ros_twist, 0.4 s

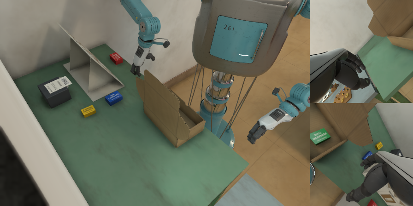R 270 -368 181, -51 4 -86, 75 -46 -47, 86, tips 15 -4 124, 21 97 126, 4 98 125. L 482 155 153, 21 -16 -96, -76 59 -27, 28, tips 15 -26 124, 21 -68 125, 4 -69 125. Base. Camera 1050 -51 849, -64 -22 -74, -34 94 2

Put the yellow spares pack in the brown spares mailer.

right_twist: {linear: {x: 0.152, y: -0.210, z: -0.042}, angular: {x: -0.25, y: -0.11, z: -0.01}}
right_gripper: {position: 0.087}
right_thumb: {thumb_x: 0.000, thumb_y: 0.000, thumb_z: 0.000}
right_index: {index_x: 0.000, index_y: 0.000, index_z: 0.000}
right_middle: {middle_x: 0.000, middle_y: 0.000, middle_z: 0.000}
left_twist: {linear: {x: 0.000, y: 0.000, z: 0.000}, angular: {x: 0.00, y: 0.00, z: 0.00}}
left_gripper: {position: 0.028}
left_thumb: {thumb_x: 0.000, thumb_y: 0.000, thumb_z: 0.000}
left_index: {index_x: 0.000, index_y: 0.000, index_z: 0.000}
left_middle: {middle_x: 0.000, middle_y: 0.000, middle_z: 0.000}
cmd_vel: {linear: {x: 0.000, y: 0.000}, angular: {z: 0.000}}
